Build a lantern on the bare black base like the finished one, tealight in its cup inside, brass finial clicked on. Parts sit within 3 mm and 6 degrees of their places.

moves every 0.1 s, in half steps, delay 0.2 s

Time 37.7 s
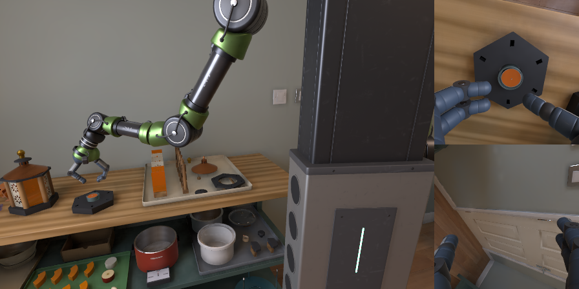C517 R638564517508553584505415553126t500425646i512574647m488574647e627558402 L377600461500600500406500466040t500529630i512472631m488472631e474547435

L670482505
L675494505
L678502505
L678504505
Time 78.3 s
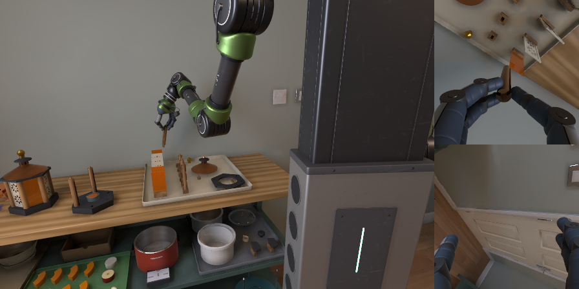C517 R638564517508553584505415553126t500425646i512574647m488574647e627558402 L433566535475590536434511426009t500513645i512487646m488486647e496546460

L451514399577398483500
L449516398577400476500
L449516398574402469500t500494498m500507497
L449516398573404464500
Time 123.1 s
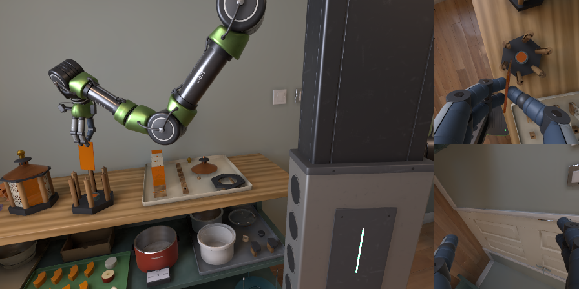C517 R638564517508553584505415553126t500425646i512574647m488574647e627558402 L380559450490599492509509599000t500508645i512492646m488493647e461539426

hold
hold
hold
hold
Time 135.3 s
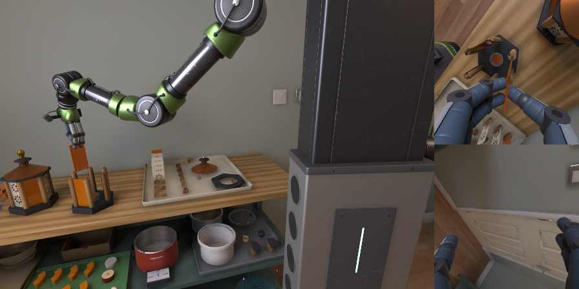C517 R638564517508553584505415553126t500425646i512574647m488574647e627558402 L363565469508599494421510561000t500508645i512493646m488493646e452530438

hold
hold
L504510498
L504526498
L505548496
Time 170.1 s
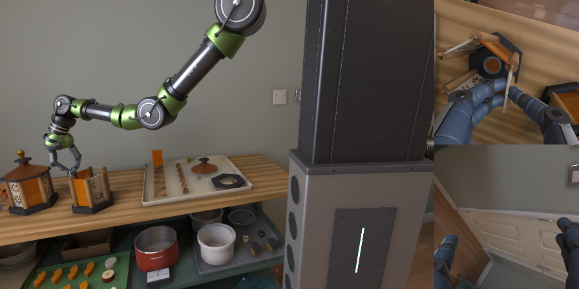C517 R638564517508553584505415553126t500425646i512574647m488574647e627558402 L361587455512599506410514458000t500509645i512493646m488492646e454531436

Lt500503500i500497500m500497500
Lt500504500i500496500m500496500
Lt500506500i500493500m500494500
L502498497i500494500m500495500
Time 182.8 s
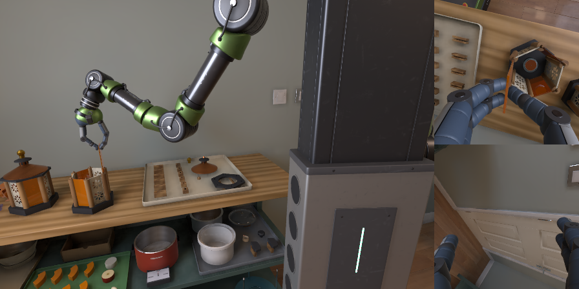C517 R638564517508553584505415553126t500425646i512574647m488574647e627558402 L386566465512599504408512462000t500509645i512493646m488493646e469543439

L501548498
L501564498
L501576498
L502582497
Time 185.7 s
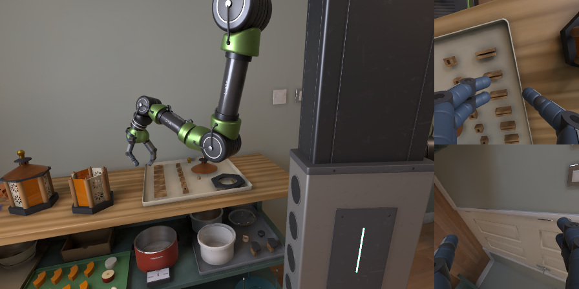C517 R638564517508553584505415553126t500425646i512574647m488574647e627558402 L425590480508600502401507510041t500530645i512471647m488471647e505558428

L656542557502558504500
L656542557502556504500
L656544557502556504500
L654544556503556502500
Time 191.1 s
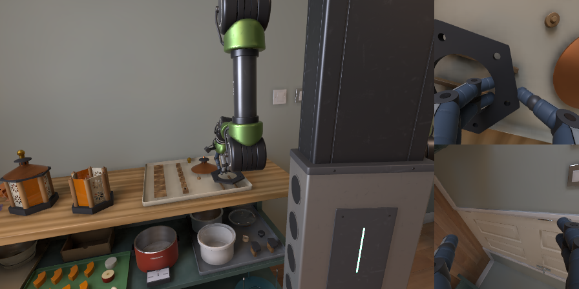C517 R639564517508553584505415553126t500425646i512574647m488574647e627558402 L503613510500600500454500589025t500521644i512479646m488478646e519559408

L484414492500496500500
L466388486498492499500
L437376476498484499500
L410378466498478499500
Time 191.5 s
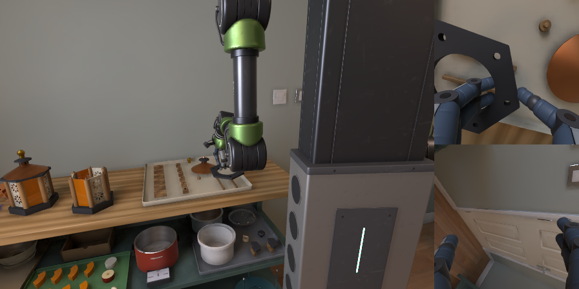C517 R639564517508553584505415553126t500425646i512574647m488574647e627558402 L501605509500600500454500589025t500521644i512479646m488478646e520559408

L382396455498472499500
L361418446498468499500t500477491i500521492m500522492
L347442442498464499500
L339462439498462499500
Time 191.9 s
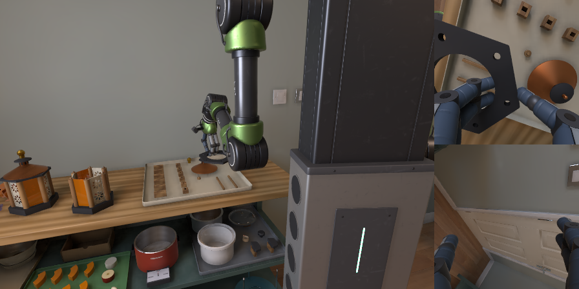C517 R639564517508553584505415553126t500425646i512574647m488574647e627558402 L487587505501600500443501582025t500521644i512479646m488478646e520559411

L336478437498460499500
L334490436498460499500
L334496436498460499500
L334498436498458499500
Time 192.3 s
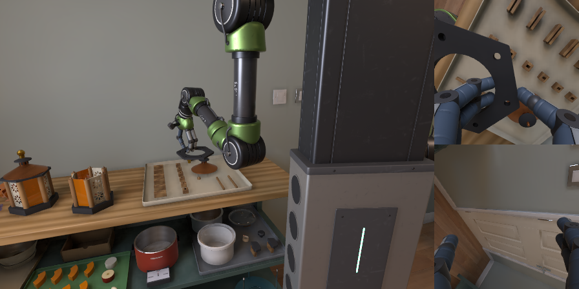C517 R638564517508553584505415553126t500425646i512574647m488574647e627558402 L462581496502600500428502569025t500521644i512479646m488478647e519559417

L334498436498458499500
L333498438498460499500
L333500438498460499500
L333500438498460499500
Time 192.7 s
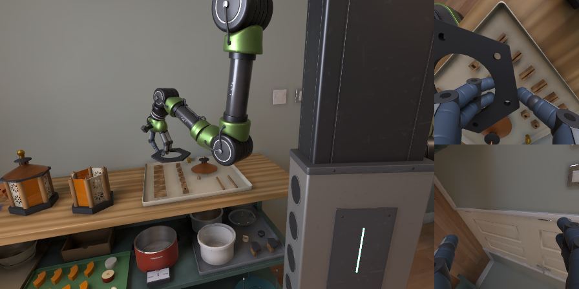C517 R638564517508553584505415553126t500425646i512574647m488574647e627558402 L436581486504600501414503551025t500521644i512479646m488478647e511559425

L334500436498460499500
L334498436497460501500
L334498436497460501500
L334498436498458499500
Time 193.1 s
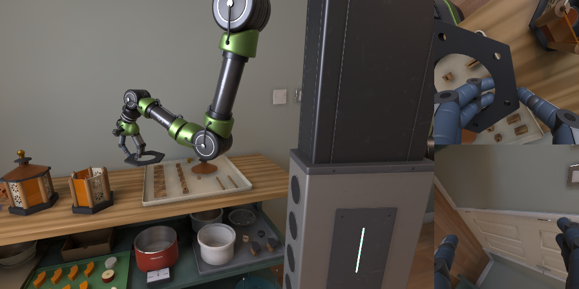C517 R638564517508553584505415553126t500425646i512574647m488574647e627558402 L409581477505600501405504532025t500521644i512479646m488478647e496556431

L334500436497458498500
L338502438497460498500
L347506442498462499500
L366510449497468501500
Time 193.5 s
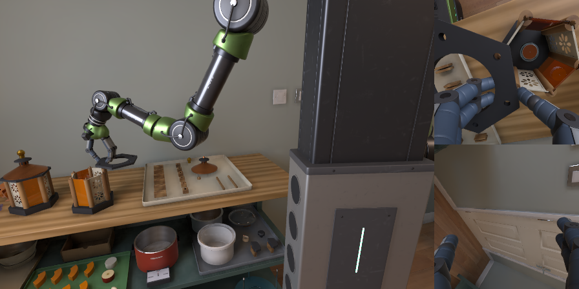C517 R638564517508553584505415553126t500425646i512574647m488574647e627558402 L383581467506600501401506510025t500521644i512479646m488478647e477548435

L399516461499474502500
L432520473499482502500
L465518484t500478492m500522491
hold
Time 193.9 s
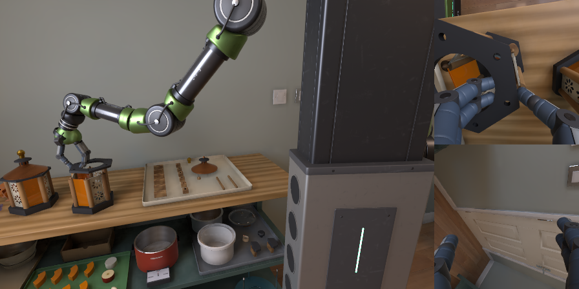C517 R638564517508553584505415553126t500425646i512574647m488574647e627558402 L362584460507600501400507493025t500521644i512479646m488478647e460537436

hold
hold
hold
hold
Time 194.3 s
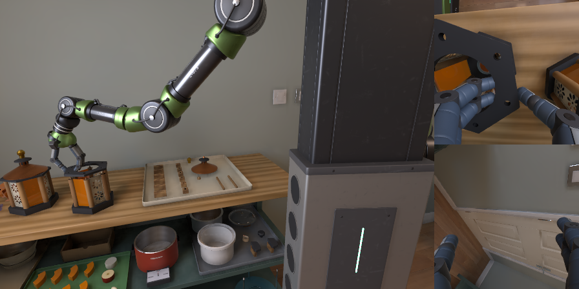C517 R638564517508553584505415553126t500425646i512574647m488574647e627558402 L359586459506600501401506490025t500521644i512479646m488478646e456534436

hold
L503496499
L504494500
hold
L504496498501500498500
hold
L502496497
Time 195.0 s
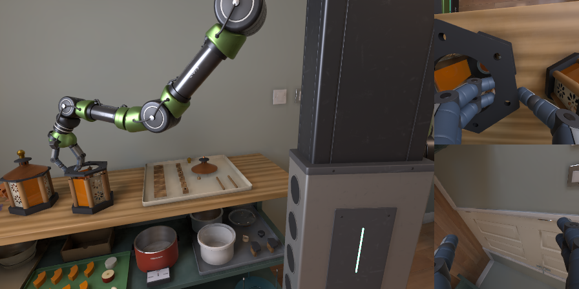C517 R638564517508553584505415553126t500425646i512574647m488574647e627558402 L359586459506600501401506490025t500521644i512479646m488478646e456534436

hold
hold
L504504498
L504514498t500483494i500516494m500517494
L504522498500500500500t500494498i500506498m500506498
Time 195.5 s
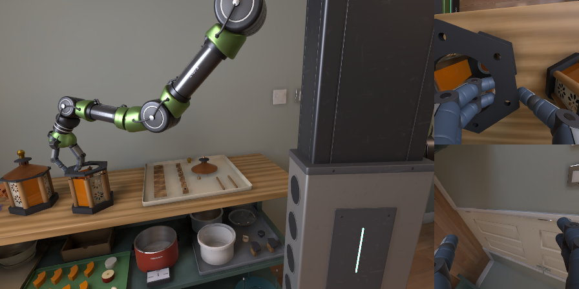C517 R638564517508553584505415553126t500425646i512574647m488574647e627558402 L359586459506600501401507490025t500521644i512479646m488478646e456534436

L504520498t500501500i500499500m500499500
L501512498t500502500i500498500m500498500
Lt500503500i500497500m500497500
L501500498t500503500i500496500m500496500
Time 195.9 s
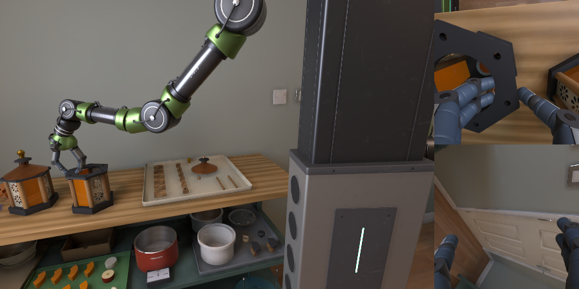C517 R638564517508553584505415553126t500425646i512574647m488574647e627558402 L359589459506600501401506490027t500522645i512478646m488477647e456534436

Lt500506500i500494500m500494500
Lm500496500
Lt500504501
L504488498i500499500
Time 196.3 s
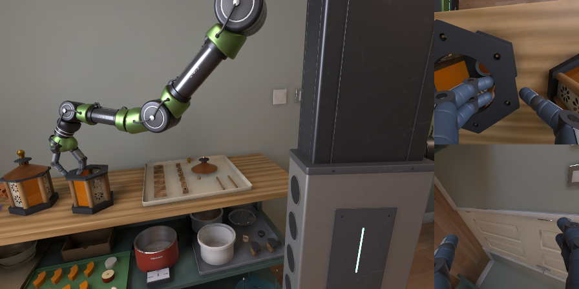C517 R638564517508553584505415553126t500425646i512574647m488574647e627558402 L359590459506600501401506490036t500526645i512473646m488473647e456534436

L504470498
L514454511
L537442535502502501500
L564450567503502502500t500499500m500501500
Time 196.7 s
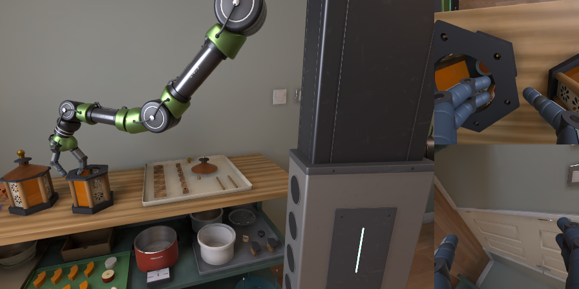C517 R638564517508553584505415553126t500425646i512574647m488574647e627558402 L359589459506600501401506490043t500530646i512471646m488471647e456534436

L590468596506502502500t500492498i500506499m500506499
L609492615506504502500t500496500i500503500m500504500
L615508624506504502500t500493498i500505499m500506499
L617518625506504502500t500485495i500512497m500512497
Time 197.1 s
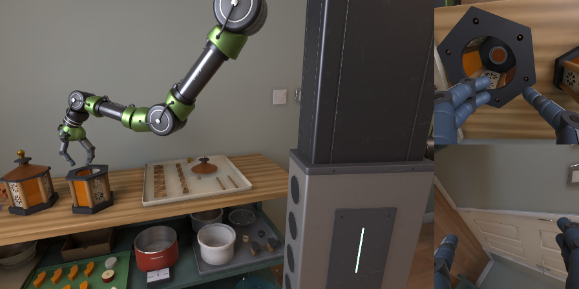C517 R638564517508553584505415553126t500425646i512574647m488574647e627558402 L367581468505600503401505491039t500528645i512472646m488472647e462538439

L617524625509504501500t500497500i500502500m500503500
L617528625t500505502i500498501m500497501
L619528626509504501500i500495502
L617528628508504503500
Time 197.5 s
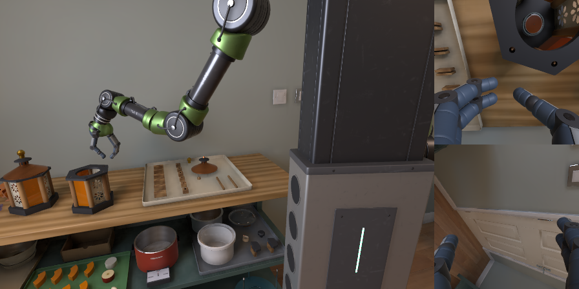C517 R638564517508553584505415553126t500425646i512574647m488574647e627558402 L385583488504600506400505493019t500517642i512481645m488481645e474544444

L619528626508504503500
L616528627508502503500
L617528625508502503500
L616528627509504501500
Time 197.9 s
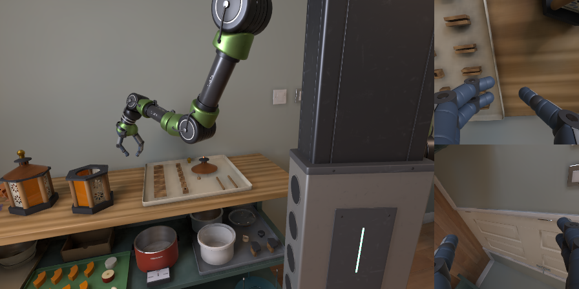C517 R638564517508553584505415553126t500425646i512574647m488574647e627558402 L403588508503599510400504495032t500525645i512476646m488476646e484547448

L616528627509504501500
L616528627508504503500
L619528626508504503500
L617532625508504503500
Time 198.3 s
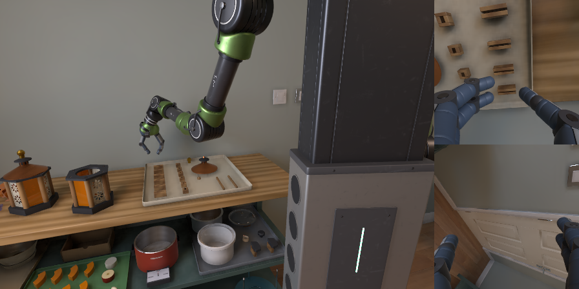C517 R638564517508553584505415553126t500425646i512574647m488574647e627558402 L422593529502599514400503497032t500525645i512476647m488476646e491548454

L617536625508504503500
L610544618
L602552608506502502500
L581554585506502502500
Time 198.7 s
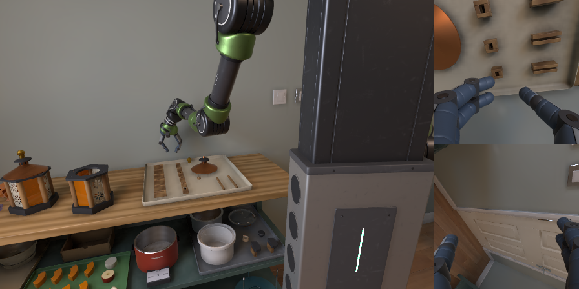C517 R638564517508553584505415553126t500425646i512574647m488574647e627558402 L440598549501598517400501499032t500525645i512476647m488476646e496545463

L558554558
L534542532
L516526513
hold
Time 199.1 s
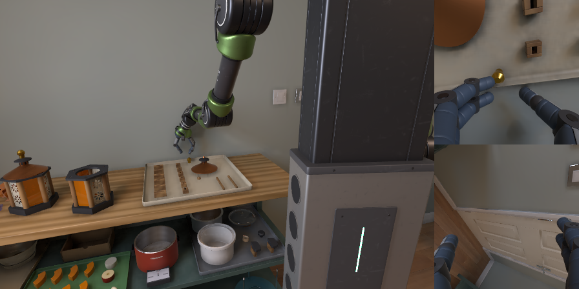C517 R638564517508553584505415553126t500425646i512574647m488574647e627558402 L454607565500598520400500500032t500525645i512476647m488476646e500540473

hold
hold
hold
hold
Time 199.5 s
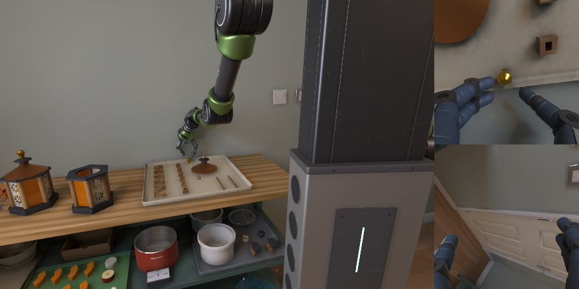C517 R638564517508553584505415553126t500425646i512574647m488574647e627558402 L456611567500598520400500500032t500525645i512476647m488476646e500538474

hold
hold
L499498497
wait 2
L501512498t500498500i500502500m500502500
L503528499t500489497i500509498m500508498
L504540498t500496499i500503499m500503499
L504542498t500488496i500510497m500510497
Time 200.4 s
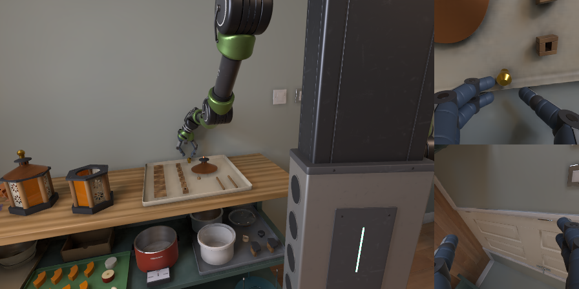C517 R638564517508553584505415553126t500425646i512574647m488574647e627558402 L456612567500598520400500500030t500524645i512477646m488477646e500538475

L504530498t500504502i500497501m500498501
L502516497
Lt500508503
L501500498t500498501i500502501m500502501
